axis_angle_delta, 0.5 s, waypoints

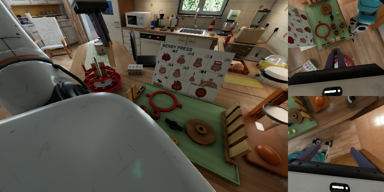R 330 -280 347, 0 0 -100, 0 -100 0, 128. L 234 570 331, 12 -36 -93, -94 -34 0, 11. Base. Head 58 44. Camera 114 70 471, 38 61 -69, 85 -53 0

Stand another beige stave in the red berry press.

right position: 0.0 0.0 0.0
left position: -1.4 6.1 2.1; rotation: 0.00 0.00 1.00 34.2; gripper: 0.0
base: 0.0 0.0 0.0
head: -0.1 0.0
